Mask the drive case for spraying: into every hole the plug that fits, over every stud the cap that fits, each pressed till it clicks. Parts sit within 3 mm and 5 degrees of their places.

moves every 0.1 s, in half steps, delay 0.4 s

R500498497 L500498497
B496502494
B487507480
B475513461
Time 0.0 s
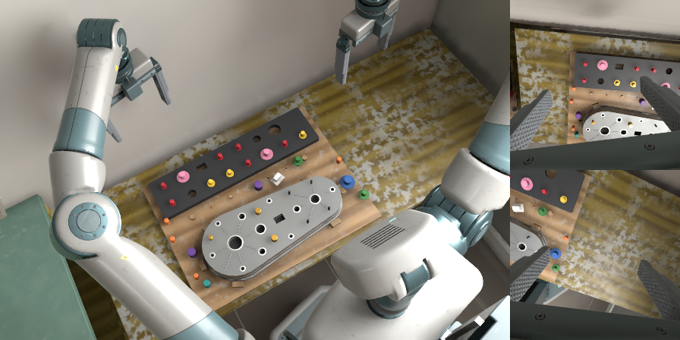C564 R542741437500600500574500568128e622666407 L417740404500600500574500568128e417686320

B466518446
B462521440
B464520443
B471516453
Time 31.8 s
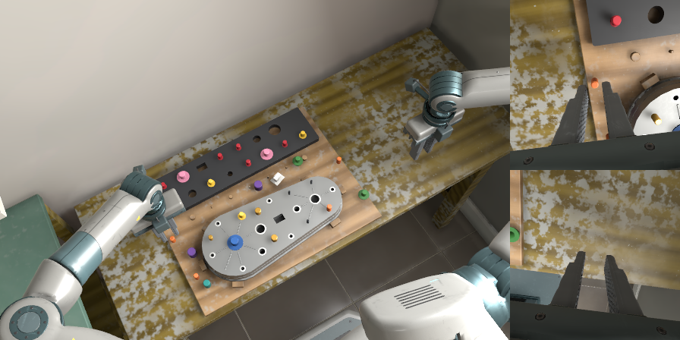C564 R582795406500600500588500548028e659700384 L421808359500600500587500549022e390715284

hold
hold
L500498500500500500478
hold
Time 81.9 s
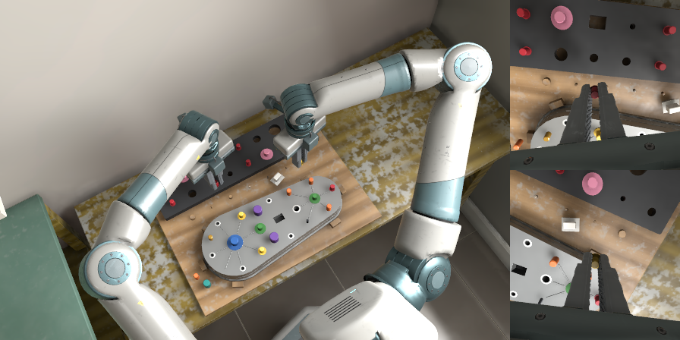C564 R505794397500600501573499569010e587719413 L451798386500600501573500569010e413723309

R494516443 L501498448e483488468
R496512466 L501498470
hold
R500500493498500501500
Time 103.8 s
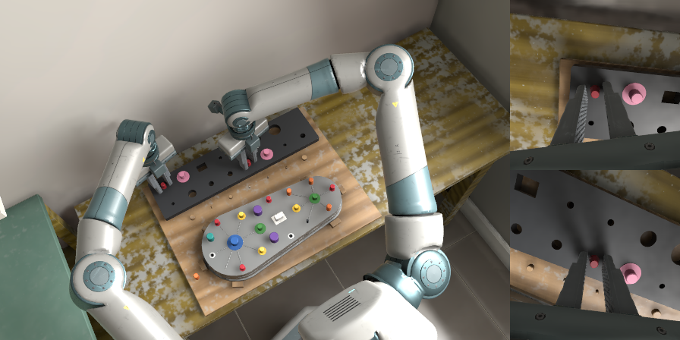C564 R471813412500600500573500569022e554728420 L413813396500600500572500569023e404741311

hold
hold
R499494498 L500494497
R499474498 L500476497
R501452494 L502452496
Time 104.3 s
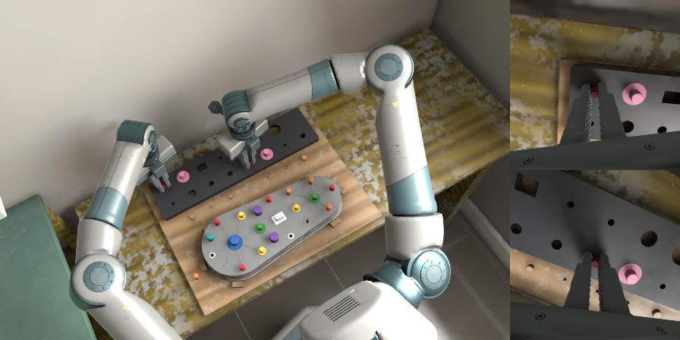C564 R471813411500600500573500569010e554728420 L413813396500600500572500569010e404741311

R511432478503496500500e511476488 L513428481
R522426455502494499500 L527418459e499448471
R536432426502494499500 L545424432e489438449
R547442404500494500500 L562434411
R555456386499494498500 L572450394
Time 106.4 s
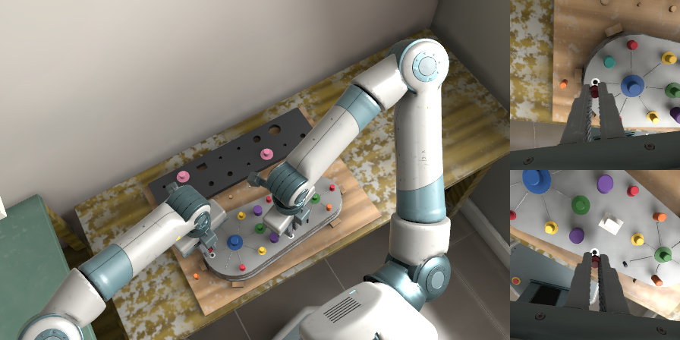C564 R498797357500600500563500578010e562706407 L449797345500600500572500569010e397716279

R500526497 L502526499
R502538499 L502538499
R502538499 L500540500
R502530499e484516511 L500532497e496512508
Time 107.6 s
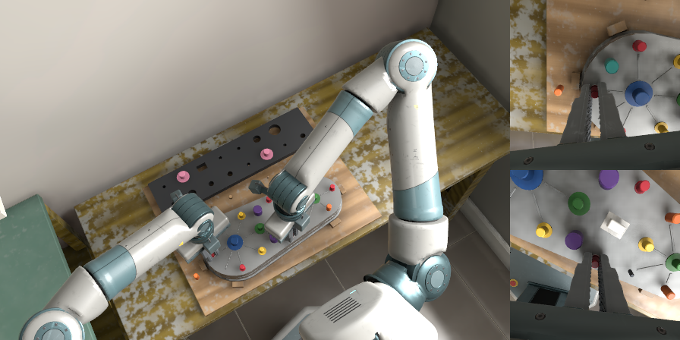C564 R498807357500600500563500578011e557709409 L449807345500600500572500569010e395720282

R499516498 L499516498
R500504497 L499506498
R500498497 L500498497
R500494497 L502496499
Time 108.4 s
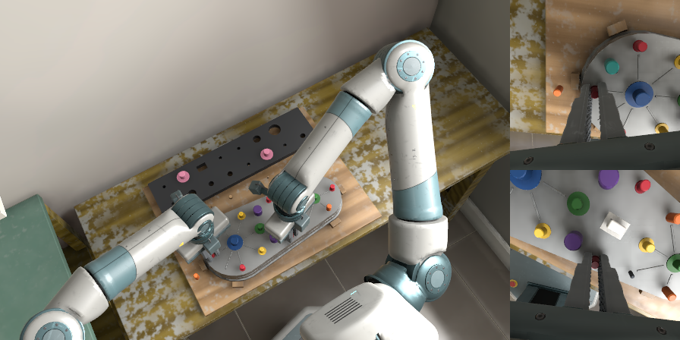C564 R498807357500600500563500578011e557711410 L449807345500600500572500569010e395721282

hold
R500494497500500500518 L499496498500500500512
hold
L500496497
hold
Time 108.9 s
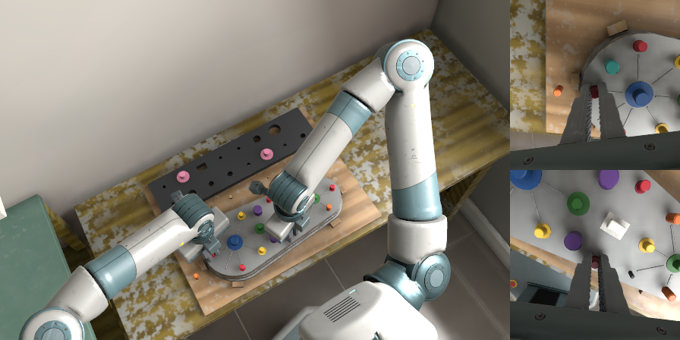C564 R498807357500600500563500578011e557711410 L449807345500600500572500569010e395721282

R500498500 L502496499
R502478499 L502476499
R503454500e524492496 L500456497500502500500e508480487
R515434511500502500500e551494496 L494454492500514500500
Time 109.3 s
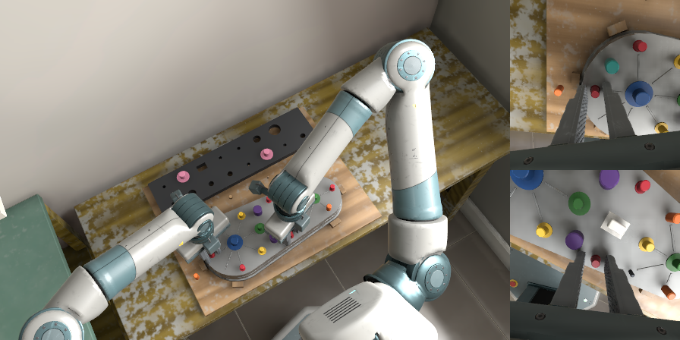C564 R498807356500600500563500578029e557710410 L449807345500600500572500569022e395721282

R530428525500504500500e574502502 L490464485500530500500
R552434547500506500500e603514508 L484480480500540500500
R568446562500506500500e620530514 L477492474500544500500
R579456574500506500500e631546516 L475498471500546500500
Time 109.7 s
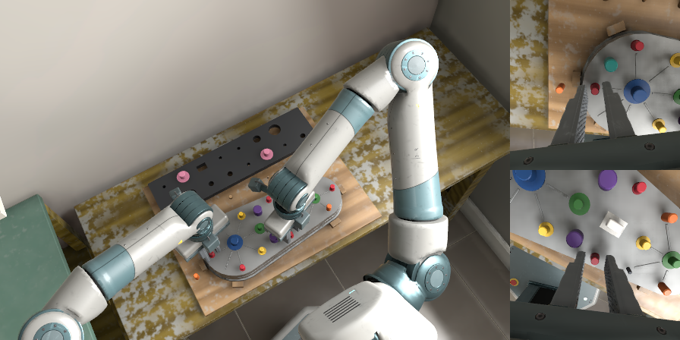C564 R499801357500600500563500578029e561709409 L448802345500600500574500568022e396718281

R585466580502508499500e631558516 L475502471500546500500
R588474580502508499500e627566511 L475504471500546500500
R589478582502508499500e621572506 L475508471500546500500
R589484582502506499500e616578502 L475512471500546500500
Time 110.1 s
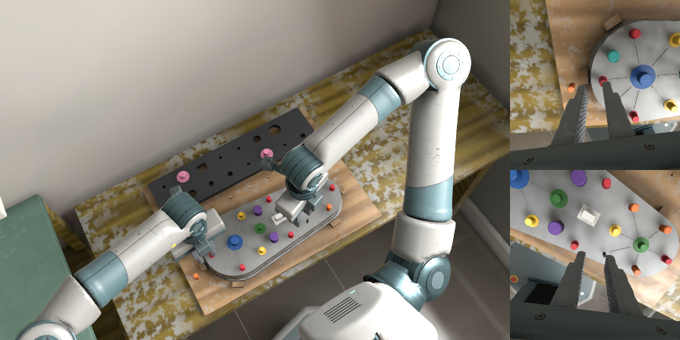C564 R508791366500600500566501575029e580713411 L445799341500600500587500549022e392720276

R589488582502506499500e608580498 L478516472500544500500
R583492577502506499500e594578495 L481520477500544500500
R574494568502508499500e576570493 L485522481500546500500
R559496554 L492518489500546500500
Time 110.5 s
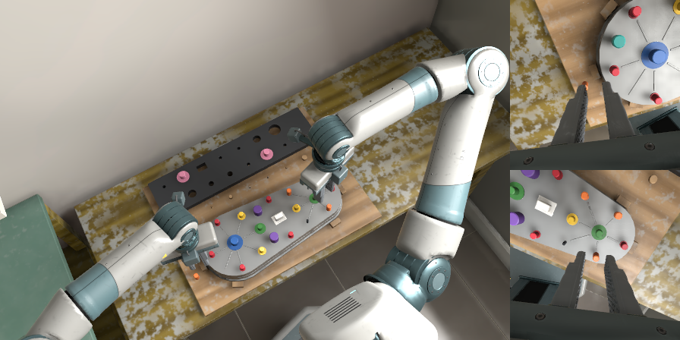C564 R522787380499600499569501573029e601725412 L441801337500600500597500524022e388725271

R542498539502506496500 L495514493500544500500
R525498522 L498508497501530502500
hold
hold
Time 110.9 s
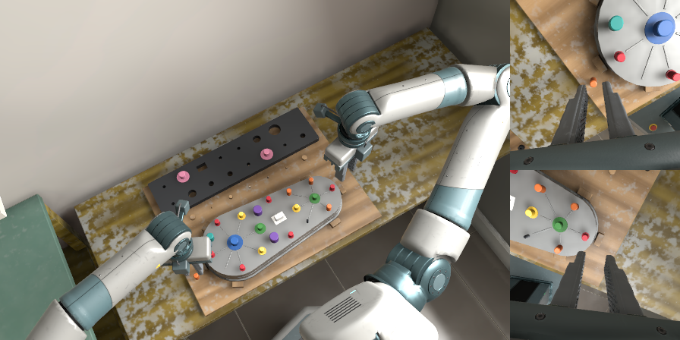C564 R535786392499600499571501570029e616737411 L438804334501600500600499498022e385730268

L500498497500502500500
hold
hold
hold
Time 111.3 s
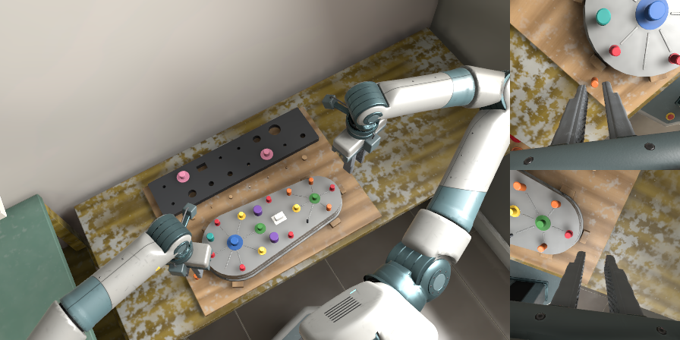C564 R538786395500600500572500569029e618739410 L438805334500600500599500485022e384732269

L500524500
L498546501
L498560501e493530515
L500554500
L500534497
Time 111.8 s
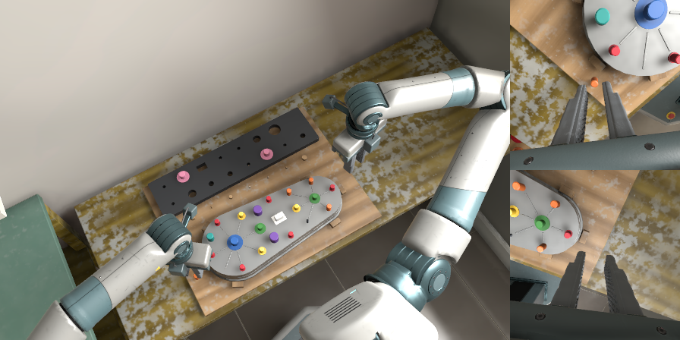C564 R538786395500600500572500569029e618739410 L438806334500600500599500484022e384732269

hold
hold
hold
hold
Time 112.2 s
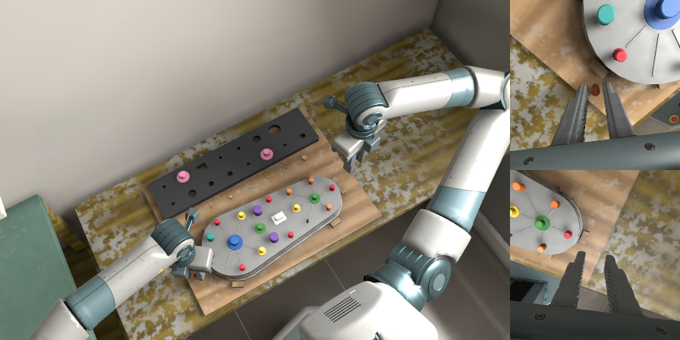C564 R538786395501600500572500569029e618739410 L438815334500600500599500484022e383737271

L500498500500500500477
hold
hold
hold
L500486497
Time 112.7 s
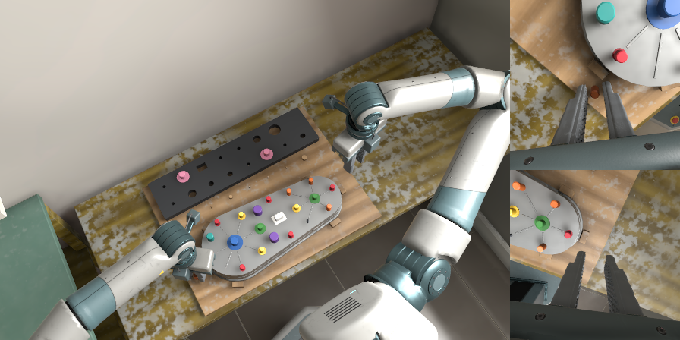C564 R538786395500600500572500569029e618739410 L438815334500600500599500484020e382737271

L500464497
L507440500500492500500
L519422506500482500500
L540418516500470500500e536438521
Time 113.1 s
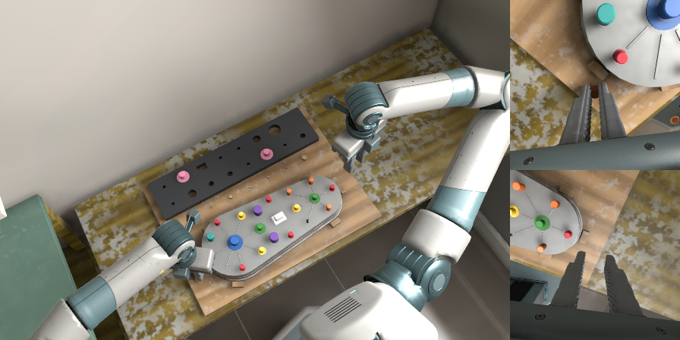C564 R538786395500600500572500569029e618739410 L438815334500600500599500484011e383737271

L568422528500466500500e551430545
L592438538500462500500e563430566
L607454545500462500500e572438582
L614474548500462500500e577446590
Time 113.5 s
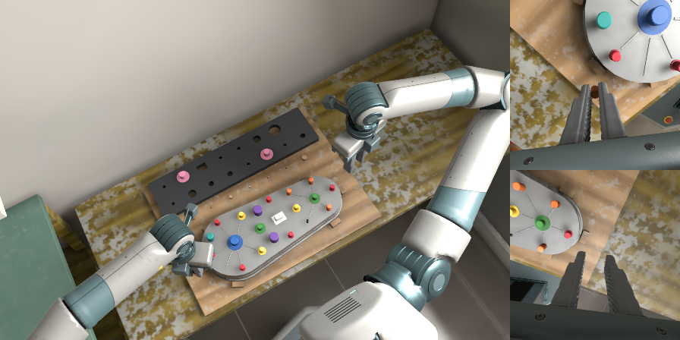C564 R538786395501600500572500569029e618739410 L441804335500600500600500492011e385730271

L618486550502462499500e583454591
L620496550502462499500e587460590
L620498550502462499500e591464588
L618500550502464499500e595468585
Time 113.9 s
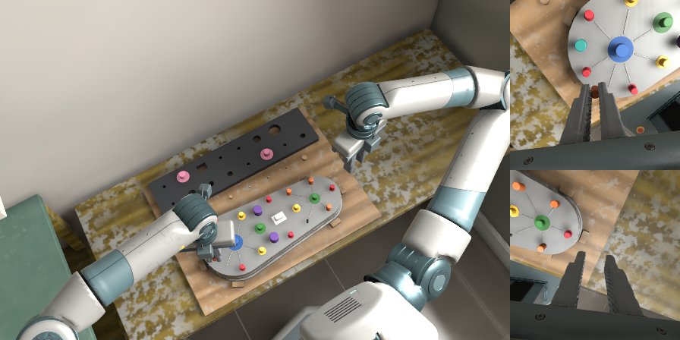C564 R538786395501600500573500569029e618739410 L457796343499600499599501514011e397719283

L618500550502464499500e599472580
L618502550502462499500e603476574
L620502550502462499500e608480571
L614502548502462499500e606484565
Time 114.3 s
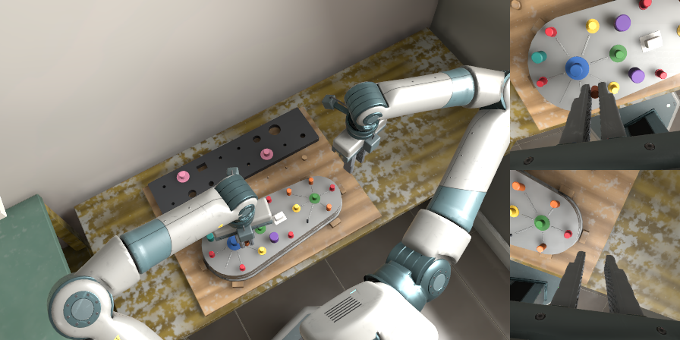C564 R538786395501600500572500569029e618739410 L476795351499600499594501535011e412712298

L606502543502462499500e599488555
L586504535502466499500e584492544
L565504528502472499500e565496530
L541504517502482499500
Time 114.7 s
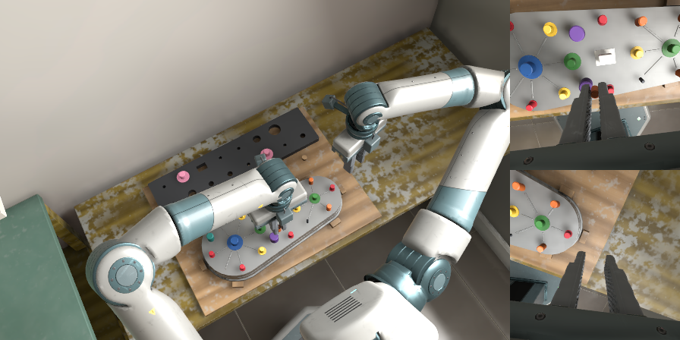C564 R538786395501600500572500569029e618739410 L496796360499600499584501554011e430708310

hold
hold
hold
L500498497
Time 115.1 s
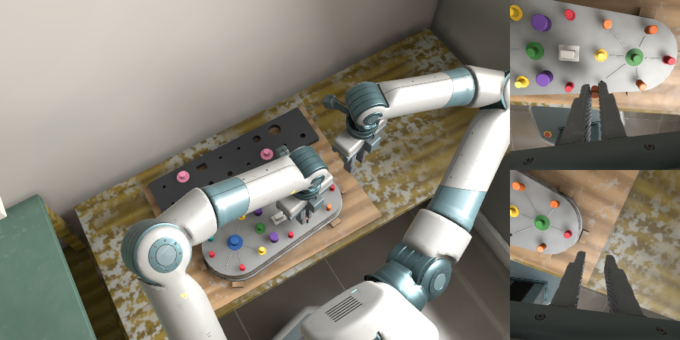C564 R538786395501600500573500569029e618739410 L508797365500600500574501568011e443706316

hold
L500500497
L499508498
L499518498
L499526498
L499528498
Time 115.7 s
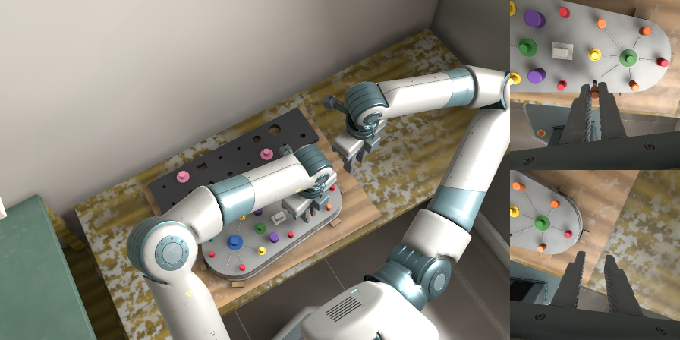C564 R538786395500600500572500569029e618739410 L509797366500600500573500569011e443706316

L499524498
L500520497
L500522497
L500528497
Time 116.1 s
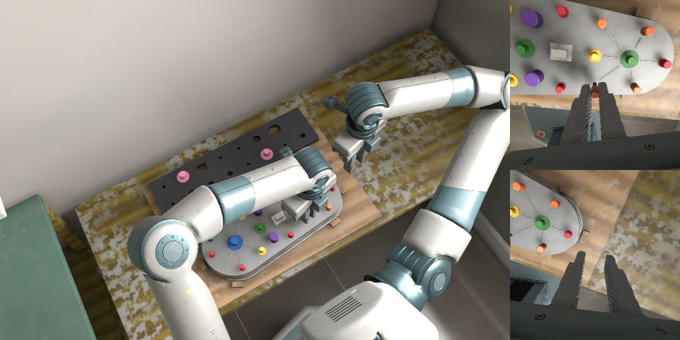C564 R538786395500600500572500569029e618739410 L509800366500600500573500569011e443708318

L500534497
L500534497e505512514
L500530497
L500528497
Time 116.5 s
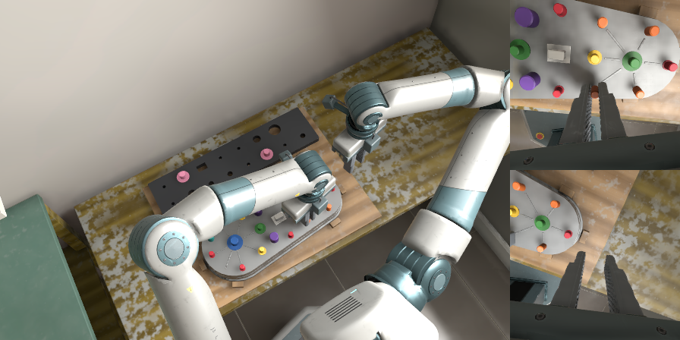C564 R538786395500600500572500569029e618739410 L509804366500600500573500569011e443710319

L500514497
L500502497
L500494497
L500492497
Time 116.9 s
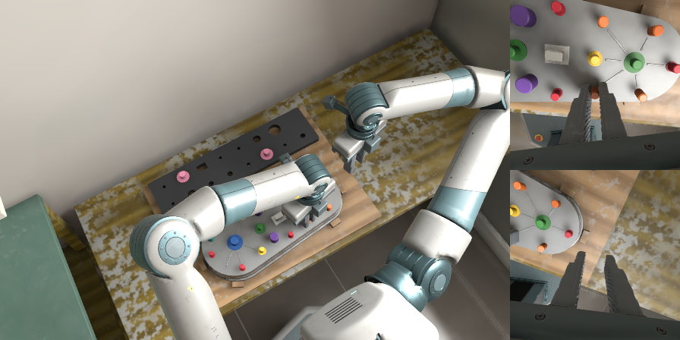C564 R538786394501600500572500569029e618739410 L509807366500600500573500569012e443710320

L500490497
hold
hold
L502490499500500500523
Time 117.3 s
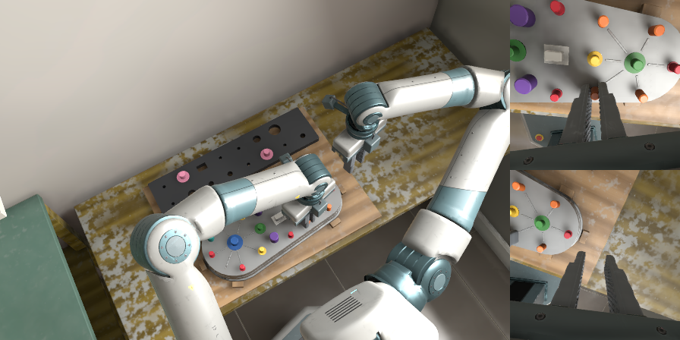C564 R538786395501600500572500569029e618739410 L509807366500600500573500569011e443710320

hold
hold
hold
L499498498
L498476497
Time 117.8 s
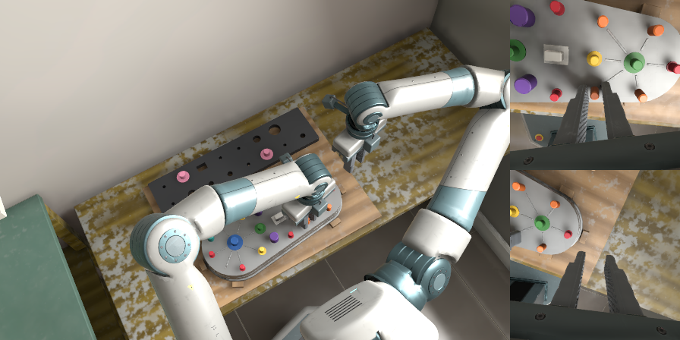C564 R538786395500600500572500569029e618739410 L509805366500600500573500569034e444710320

L499450496
L499416491e499468471
L500392483e500458461
L499384467e496450449
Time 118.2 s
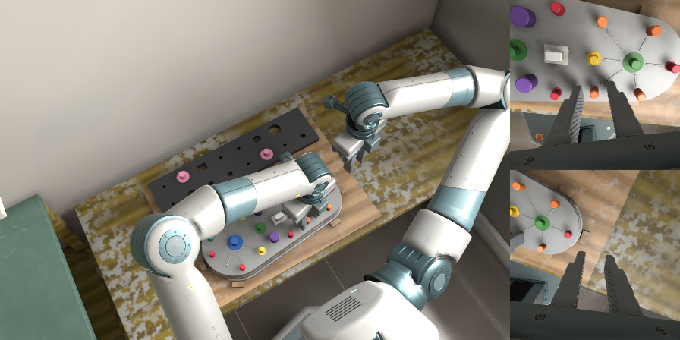C564 R538786395501600500572500569029e618739410 L509805366500600500573500569034e443710319

L500390451
L498418445
L499450450
L499476464
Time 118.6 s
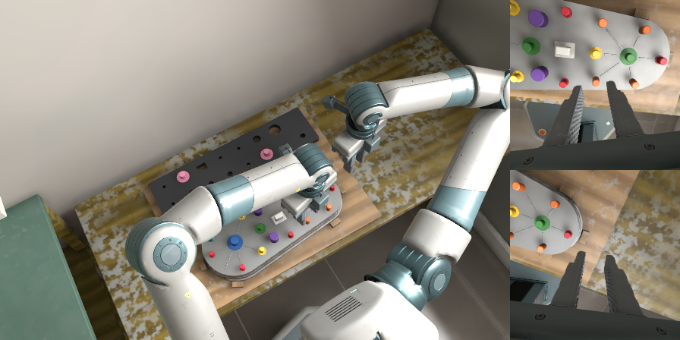C564 R538786395500600500572500569029e618739410 L509790364500600500573500569034e443703313

hold
hold
hold
hold
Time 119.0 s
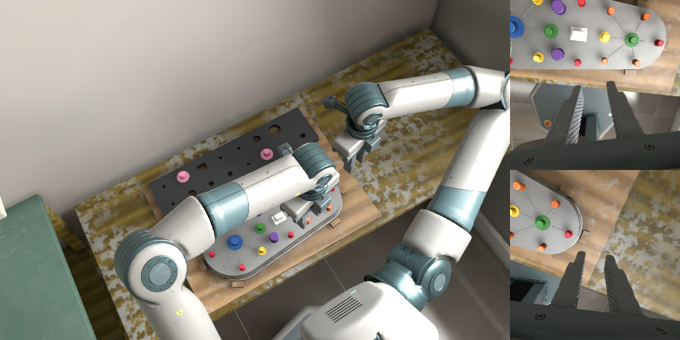C564 R538786395500600500572500569029e618739410 L509779356500600500573500569034e441698306

hold
hold
hold
hold
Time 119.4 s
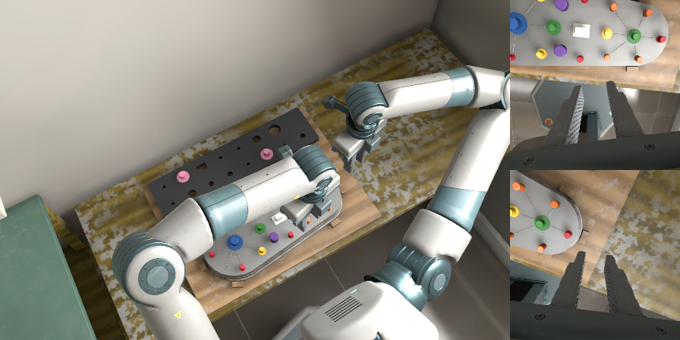C564 R538786395500600500573500569029e618739410 L509779355500600500573500569034e441697306

hold
hold
hold
hold
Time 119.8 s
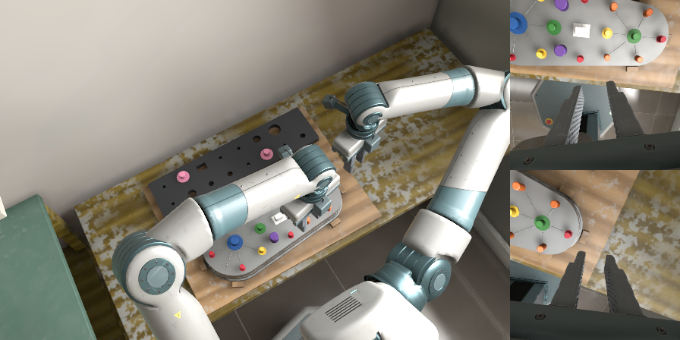C564 R538786395500600500572500569029e618739410 L509779355500600500573500569034e441697306

done
